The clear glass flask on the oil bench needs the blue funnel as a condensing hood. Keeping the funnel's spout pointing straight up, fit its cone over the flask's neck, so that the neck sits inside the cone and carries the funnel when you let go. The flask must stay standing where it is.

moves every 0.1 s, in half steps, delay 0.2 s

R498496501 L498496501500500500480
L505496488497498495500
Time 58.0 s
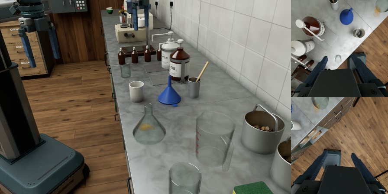C530 R413567431500600500444500417080e392505445 L493568542499600500445500416080e468505548

L513496470493496488500
L524492448489496481500
L537488430486494474500
L544484421483492468500
L543478417482490467500
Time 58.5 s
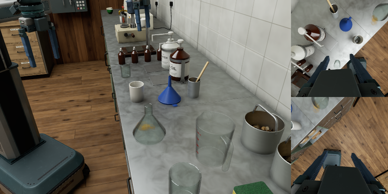C530 R413567431500600500444500417080e392504445 L496567536507600496447500415067e466504545

L543474420482490467500
L543468420482492467500
L541464425483492468500
L535464431483494473500
L528466443485494476500
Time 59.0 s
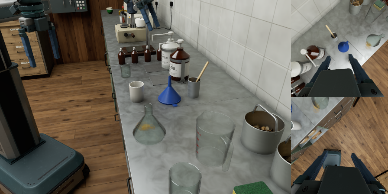C530 R413567431500600500444500417080e392504445 L510561512539590482455502411060e461504534

L523472458490496482500
L512480475494498489500
L503490489497500495500
hold
hold
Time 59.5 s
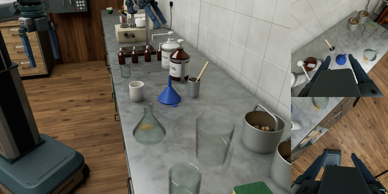C530 R413567431500600500444500417080e392504445 L516555500554581476459500409060e459504526

hold
R498500501 L496500502
R498508501e500512500 L496506502e500512500
R498518501e500522500 L498518501e500522500
R498530501e500532500 L498528501e502532499
R498540501e500540500 L498538501e504540498
R497548499e500546500 L498548501e505546497
